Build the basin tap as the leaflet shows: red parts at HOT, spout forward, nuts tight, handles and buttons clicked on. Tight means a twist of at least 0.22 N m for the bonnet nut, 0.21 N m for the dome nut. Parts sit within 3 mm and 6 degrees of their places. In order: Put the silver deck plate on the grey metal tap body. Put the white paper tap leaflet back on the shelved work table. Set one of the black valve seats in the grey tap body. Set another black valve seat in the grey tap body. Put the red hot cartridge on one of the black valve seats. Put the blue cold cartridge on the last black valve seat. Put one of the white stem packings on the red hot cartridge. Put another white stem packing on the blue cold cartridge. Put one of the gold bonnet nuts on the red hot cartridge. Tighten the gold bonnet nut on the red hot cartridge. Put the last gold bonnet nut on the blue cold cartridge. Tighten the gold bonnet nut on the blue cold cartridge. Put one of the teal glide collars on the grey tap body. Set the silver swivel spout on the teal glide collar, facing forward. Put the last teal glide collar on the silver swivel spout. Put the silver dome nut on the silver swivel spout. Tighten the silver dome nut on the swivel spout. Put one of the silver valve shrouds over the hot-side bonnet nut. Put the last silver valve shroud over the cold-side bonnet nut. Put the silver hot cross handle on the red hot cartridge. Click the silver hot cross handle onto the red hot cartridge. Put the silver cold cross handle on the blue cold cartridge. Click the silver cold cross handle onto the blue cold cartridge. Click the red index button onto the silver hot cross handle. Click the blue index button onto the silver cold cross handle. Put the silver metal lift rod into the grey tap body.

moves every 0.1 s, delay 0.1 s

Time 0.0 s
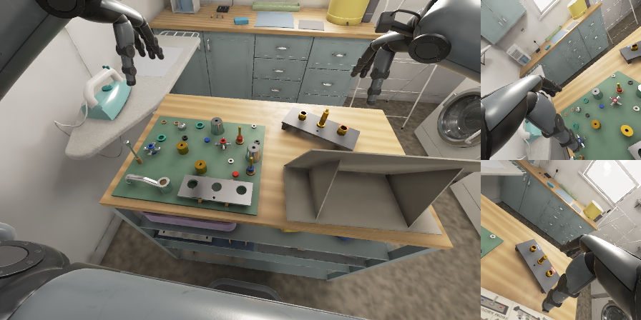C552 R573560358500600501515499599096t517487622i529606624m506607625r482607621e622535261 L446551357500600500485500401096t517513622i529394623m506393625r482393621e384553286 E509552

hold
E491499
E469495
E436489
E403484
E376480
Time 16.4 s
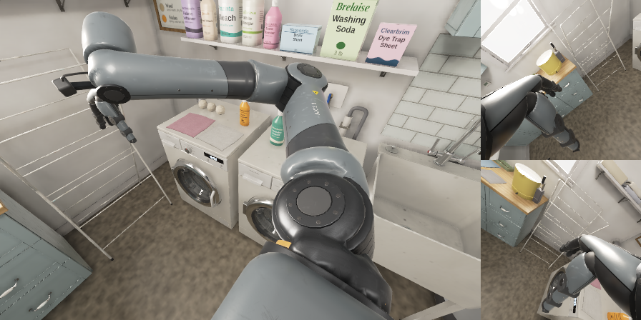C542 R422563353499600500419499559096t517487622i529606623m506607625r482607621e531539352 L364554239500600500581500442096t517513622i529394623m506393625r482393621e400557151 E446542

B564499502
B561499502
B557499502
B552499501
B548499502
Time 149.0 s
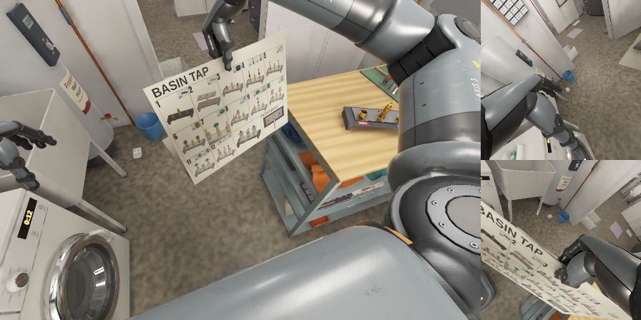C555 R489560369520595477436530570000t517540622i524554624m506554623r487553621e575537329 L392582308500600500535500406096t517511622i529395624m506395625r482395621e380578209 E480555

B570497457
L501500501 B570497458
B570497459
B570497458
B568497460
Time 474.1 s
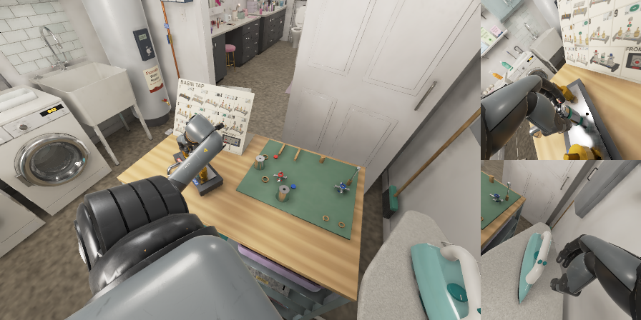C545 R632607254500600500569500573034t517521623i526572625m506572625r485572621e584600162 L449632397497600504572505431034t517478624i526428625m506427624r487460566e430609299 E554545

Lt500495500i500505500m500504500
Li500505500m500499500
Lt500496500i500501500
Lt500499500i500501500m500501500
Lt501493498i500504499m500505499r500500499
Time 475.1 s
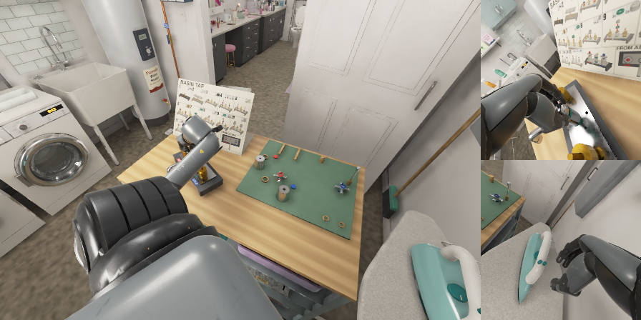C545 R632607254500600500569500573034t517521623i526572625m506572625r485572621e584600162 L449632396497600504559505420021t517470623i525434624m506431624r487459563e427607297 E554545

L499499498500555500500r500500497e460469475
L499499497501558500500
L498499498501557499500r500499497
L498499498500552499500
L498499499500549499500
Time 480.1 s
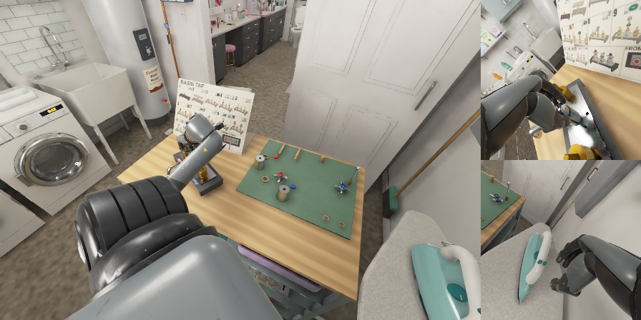C545 R632607254500600500569500573034t517521623i526572625m506572625r485572621e584600162 L449632397497600504569505428026t517472624i526430625m506427625r487460566e430608299 E554545

L498500498500543500500t501490497i499508498m500507498r500500497
L498499498501554500500t501485495i499510498m500508498
L498499498501557499500i499507498r500500497e460462480
L498499498501557499500t500486495i499508498m500507498r500500497
L497499499500554499500t500486496r500500497
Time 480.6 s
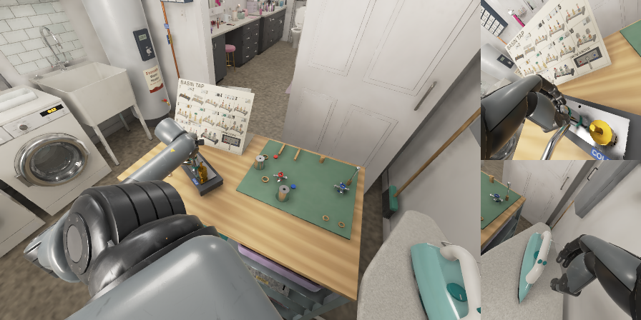C545 R632607254500600500569500573034t517521623i526572625m506572625r485572621e584600162 L450633396498600504499504400021t518469623i525434625m506430624r487460563e412595289 E554545

L497499499500549499500
L498499500500548500500r500500497
L498499500500548500500
L498499500500550499500
L499499501500554499500r500499498
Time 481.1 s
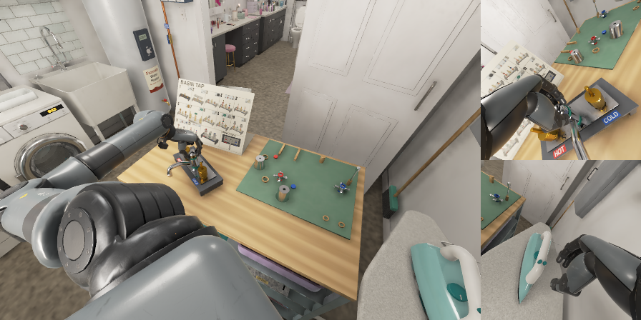C545 R632607254500600500569500573034t517521623i526572625m506572625r485572621e584600162 L448633395500600502414501449021t517469623i525434624m506430624r487460559e403576297 E554545

L499499501500557499500
L500498501499548499500
L501498501499537499500r500499499
L501498500500521500500
hold
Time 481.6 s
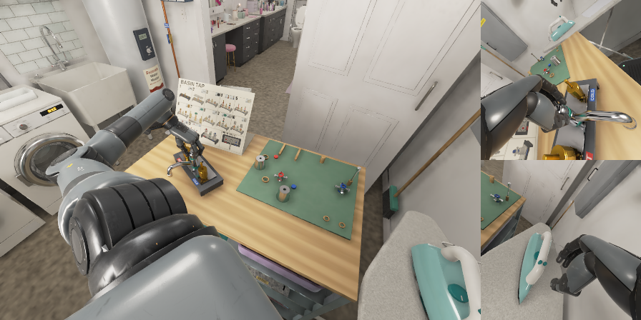C545 R632607254501600500569500573034t517521623i526572625m506572625r485572621e585600162 L447634395502600500404502529021t517470623i525435624m506431624r487458557e415575319 E554545

hold
hold
Lt500489497i500505499m500504499r500499500
L502498499500498500500t500496499i500502500m500501500r500499500
L503498499500487500500t500501500i500499500m500499500r500501500
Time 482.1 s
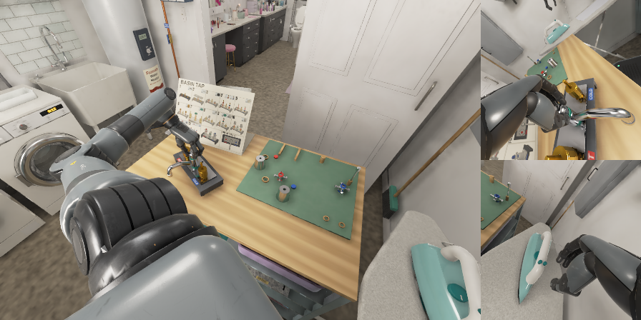C545 R632607254500600500569500573034t517521623i526572625m506572625r485572621e585600162 L447634395501600500405501531021t517470624i525435624m506430624r486458557e416575320 E554545

L503499499500473500500t500501500m500499500r500501500
L502499499500458500500t500501500i500497500m500498500
L502499499500447500500i500497500m500497500e474501452
L502499499500445500500t501505500i501493500m500494500r500500502
L503500499501448499500t501509499i501492500m500493500r500501505e488510457
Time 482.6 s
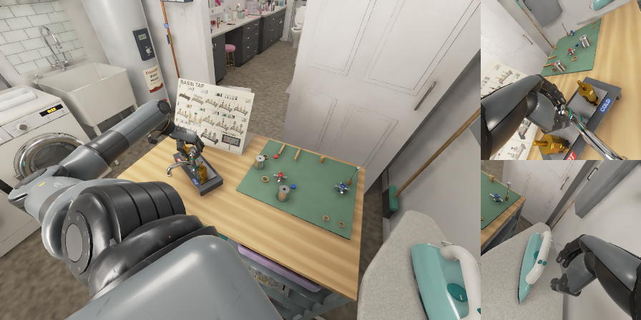C545 R632607254500600500569500573034t517521623i526572625m506572625r485572621e585600162 L448633395500600501407500464028t517474624i525432625m506428624r487458557e407576306 E554545

L504500500501450499500t500507500i501494500m500496500r500500506e497520463
L504500501501452499500m500500501r500501506e503523471
L503500501501452500500m500503500r500501505e512531479
L503500502501447500500m500502500r500501504
L503499503501442500500
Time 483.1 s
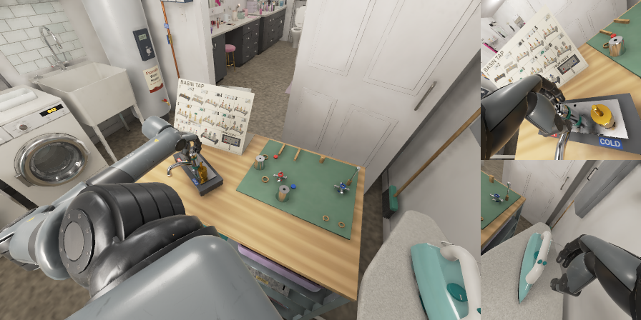C545 R632607254500600500569500573034t517521623i526572625m506572625r485572621e584600162 L449633395500600503471503404040t517482624i526425625m506424625r487460565e406586289 E554545

L502499503501440501500
L502499503501443501500
L501499503500452501500
L500499502500464501500
L500500500500481501500
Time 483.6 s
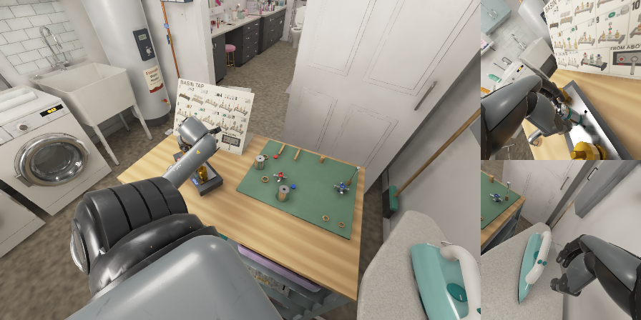C545 R632607254500600500569500573034t517521623i526572625m506572625r485572621e584600162 L449632397498600504564505423040t517482624i526425625m506425625r487460566e425606296 E554545

hold
L500499499500499501500
L500499500
Lt500496500i500503500m500503500
Lt500494500i500505500m500505500
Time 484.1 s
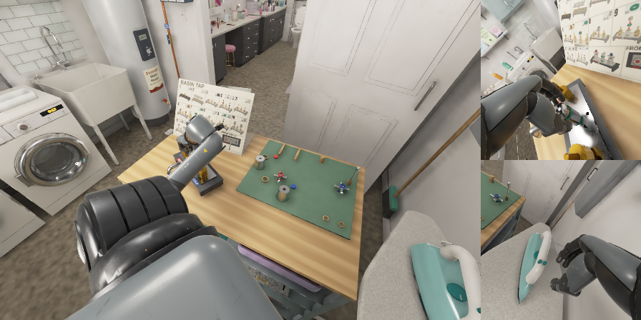C545 R632607254500600500569500573034t517521623i526572625m506572625r485572621e584600162 L449632397496600504572506430040t517482624i526425625m506425625r487460566e429608299 E554545

Lm500505500
Lt500495500i500505500m500505500
Lt500495500i500505500m500499500
Lt500495500m500499500
Lt500495500i500499500
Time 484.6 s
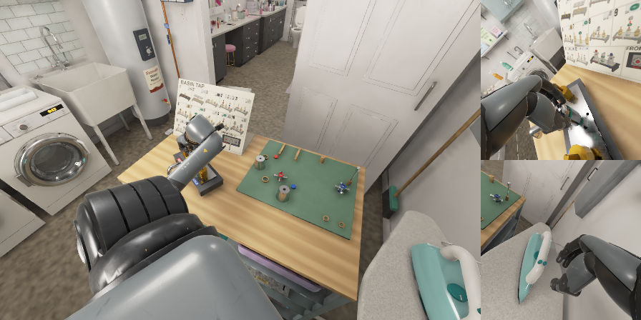C545 R632607254500600500569500573034t517521623i526572625m506572625r485572621e584600162 L449632397496600504572506430028t517475624i526431625m506429625r487460566e429608299 E554545

Lt500495500
Lt501492498i500506499m500505499
Lt502480493i499514497m500512496r500500497
L499500500500503500500t503475490i499517495m500515495
L500500500500515500500i499515496r500500497e485493491
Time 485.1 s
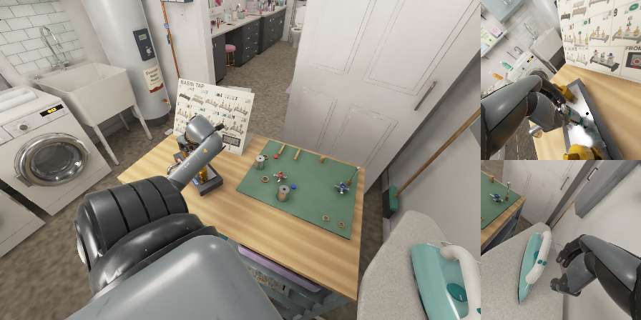C545 R632607254500600500569500573034t517521623i526572625m506572625r485572621e584600162 L449632397496600504571505430022t517470624i525433625m506429625r487460565e429608299 E554545

L500499499500529500500t503475491i499514496r500500497
L498499498500544500500t503474490i499514496m500514495r500500497
L497499498500554499500t503471488i499515495m500516494e460468474
L497499498500557499500t504467485i499517494m500517493r500500497
L497499498501557500500t504466484m500518493
